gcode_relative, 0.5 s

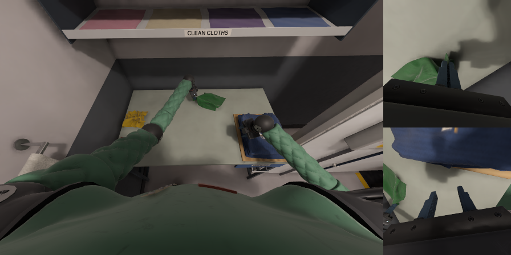R 538 -330 947, 32 12 -94, -89 -31 -34, 46. L 940 -29 844, 13 -22 -97, 94 33 5, 3. Base. Head 0 58. Camera 131 -6 1663, 52 0 -85, 0 -100 0

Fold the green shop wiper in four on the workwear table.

T1 G91 G1 X0.1 Y0.3 Z0.1
T2 G91 G1 X-0.3 Y0.2 Z-0.5 A0.0 B0.0 C0.0 S0.0
